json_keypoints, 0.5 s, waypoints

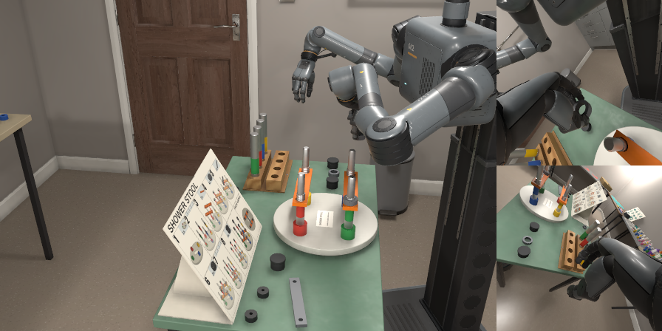R 322 -523 233, 0 0 -100, 65 76 0, 49, tips 16 14 123, 27 80 124, 6 80 125, -13 40 67. L 255 -99 258, 0 0 -100, 73 69 0, 30, tips 16 -24 123, 26 -70 124, 6 -70 124, -14 -43 56. Base. Camera 801 1314 916, -12 -88 -46, -99 15 -3
{"right": {"points": [321.4, -522.8, 353.4, 299.0, -549.5, 233.5, 344.3, -497.0, 233.4], "thumb": [16.4, 14.0, 123.3], "index": [26.6, 79.9, 124.2], "middle": [5.6, 80.0, 124.7], "ring": [-13.1, 40.0, 66.5]}, "left": {"points": [254.3, -98.4, 377.8, 272.7, -81.6, 257.8, 236.6, -115.8, 257.7], "thumb": [16.3, -23.8, 123.2], "index": [25.7, -70.3, 124.5], "middle": [5.6, -69.7, 124.1], "ring": [-13.5, -42.5, 56.2]}, "base": [0.0, 0.0, 0.000]}

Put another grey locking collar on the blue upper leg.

{"right": {"points": [321.1, -523.2, 352.8, 298.6, -549.7, 232.8, 344.5, -497.2, 232.8], "thumb": [16.5, 14.1, 123.4], "index": [26.8, 80.8, 124.2], "middle": [5.6, 80.3, 124.1], "ring": [-13.2, 40.0, 66.7]}, "left": {"points": [289.8, -41.7, 389.8, 300.5, -27.8, 269.8, 278.6, -54.7, 269.7], "thumb": [19.6, -50.9, 115.2], "index": [24.7, -55.2, 120.0], "middle": [5.6, -56.5, 119.6], "ring": [-13.3, -41.7, 56.9]}, "base": [0.6, 0.0, -0.001]}
